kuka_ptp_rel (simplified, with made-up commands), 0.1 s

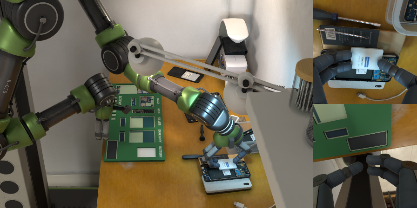R joints -31 -35 139 33 -82 128, 208 -70 61, -6 -1 -100, -6 -100 1, 5, tips 0 -12 129, 12 10 130, -12 11 131. L joints -43 36 53 -34 -64 -121, 594 -173 26, 2 0 -100, 99 13 2, 43, tips 0 31 129, 12 -30 130, -12 -30 130. Torso joints 578. Base. Camera 370 -1278 1054, 0 81 -58, 100 0 0

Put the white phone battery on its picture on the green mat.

R: PTP_REL {A1 -0.05, A2 -0.02, A3 0.01, A4 -0.03, A5 0.03, A6 0.04}
R: GRIP(4.6)
L: PTP_REL {A1 0.00, A2 -0.10, A3 0.52, A4 0.11, A5 -0.34, A6 -0.25}
L: GRIP(28.3)
